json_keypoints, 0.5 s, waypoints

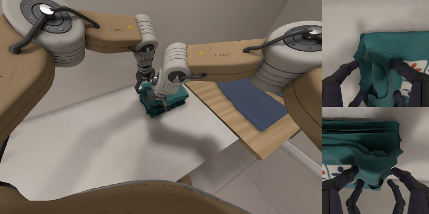R 474 80 88, 46 28 -84, -55 83 -2, 63, tips 0 -40 146, 0 39 147. L 533 125 88, 17 6 -98, 56 -83 4, 64, tips 0 41 147, 0 -40 147. Base. Head 6 52. Camera 104 8 494, 61 6 -79, 10 -100 0
{"right": {"points": [418.3, 45.4, 188.8, 496.5, 45.2, 88.9, 450.7, 113.9, 87.0], "thumb": [0.0, -40.0, 146.0], "index": [0.0, 39.2, 146.8]}, "left": {"points": [513.1, 117.6, 205.9, 556.5, 90.1, 89.6, 509.8, 160.0, 86.1], "thumb": [0.0, 41.0, 146.6], "index": [0.0, -39.6, 146.8]}, "base": [0.0, 0.0, 0.000], "head": [0.099, 0.902]}

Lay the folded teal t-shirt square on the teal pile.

{"right": {"points": [417.1, 46.3, 196.7, 495.5, 46.2, 96.9, 449.6, 114.8, 94.9], "thumb": [0.0, -39.8, 146.1], "index": [0.0, 39.7, 146.6]}, "left": {"points": [512.9, 118.5, 213.3, 555.0, 92.7, 96.8, 510.5, 159.3, 93.5], "thumb": [0.0, 37.2, 145.5], "index": [0.0, -39.3, 146.8]}, "base": [0.0, 0.1, 0.000], "head": [0.097, 0.902]}
